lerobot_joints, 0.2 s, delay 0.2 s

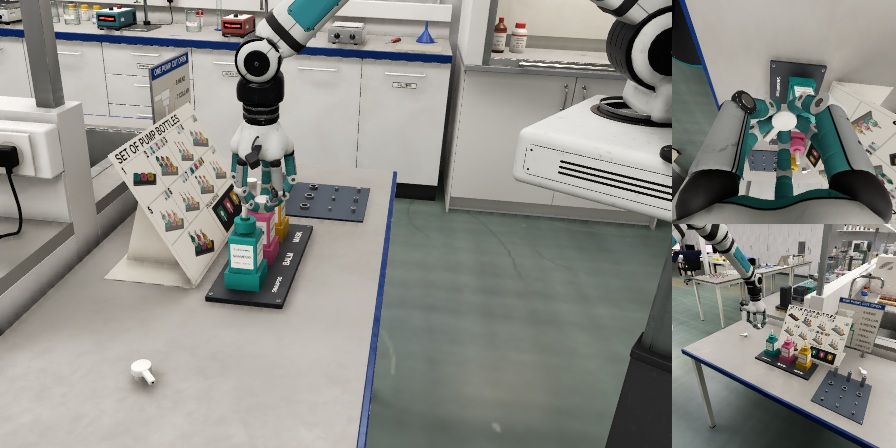R joints -35 47 89 -6 44 55, 562 325 209, 4 -6 -100, 96 -28 6, 24, tips 0 -20 145, 19 -6 146, 12 16 146, -11 16 146, -19 -6 145. Torso joints 868. Base. Camera -166 1035 633, 56 -71 -42, -77 -63 4
{"j1.pos": -34.6, "j2.pos": 46.8, "j3.pos": 88.8, "j4.pos": -5.9, "j5.pos": 44.3, "j6.pos": 55.5, "grip.pos": 15, "thumb_x.pos": 0.0, "thumb_y.pos": -19.6, "thumb_z.pos": 145.4, "index_x.pos": 19.2, "index_y.pos": -5.7, "index_z.pos": 145.5, "middle_x.pos": 11.7, "middle_y.pos": 16.3, "middle_z.pos": 145.7, "ring_x.pos": -11.4, "ring_y.pos": 16.2, "ring_z.pos": 145.5, "little_x.pos": -18.7, "little_y.pos": -5.8, "little_z.pos": 145.5, "t1.pos": 868.4, "forward.pos": 0.0, "left.pos": 0.0, "turn_left.pos": 0.0}

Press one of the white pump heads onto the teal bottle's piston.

{"j1.pos": -31.4, "j2.pos": 50.5, "j3.pos": 76.8, "j4.pos": -5.7, "j5.pos": 55.4, "j6.pos": 86.8, "grip.pos": 6, "thumb_x.pos": 0.0, "thumb_y.pos": 6.4, "thumb_z.pos": 126.4, "index_x.pos": -16.9, "index_y.pos": 6.0, "index_z.pos": 115.5, "middle_x.pos": -10.5, "middle_y.pos": -15.5, "middle_z.pos": 114.7, "ring_x.pos": 11.6, "ring_y.pos": -13.8, "ring_z.pos": 115.5, "little_x.pos": 16.3, "little_y.pos": 6.2, "little_z.pos": 115.5, "t1.pos": 868.4, "forward.pos": -0.1, "left.pos": 0.0, "turn_left.pos": 0.0}
